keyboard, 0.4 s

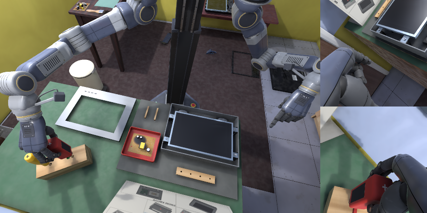R -351 543 160, 5 100 -2, 9 -3 -100, 34, tips 4 20 123, 24 67 125, 7 72 126, -10 43 55, -22 42 51. L 501 601 318, 0 100 0, 62 0 79, 72, tips 15 13 123, 15 -106 124, 6 -44 75, -10 -40 66, -21 -39 60. Base. Camera 1576, 1 86 52, 100 -1 0

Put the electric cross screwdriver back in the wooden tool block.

R> f2 x15 thumb -5 -19 9 index 1 8 3 middle 1 11 5 L> x1
